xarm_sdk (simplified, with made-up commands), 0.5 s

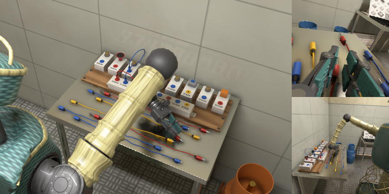R 675 -350 895, -33 -89 -33, -94 35 -1, 19. Base. Camera -319 -665 2198, 62 30 -72, 47 -88 4
arm.set_servo_cartesian([675.2, -350.0, 895.3, -178.5, -70.8, -111.9])
arm.set_gripper_position(142)
base.move(0.0, 0.0, 0.0)

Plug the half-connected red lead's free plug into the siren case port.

arm.set_servo_cartesian([675.8, -349.7, 882.0, -178.4, -70.8, -111.9])
base.move(-0.1, 0.0, 0.0)
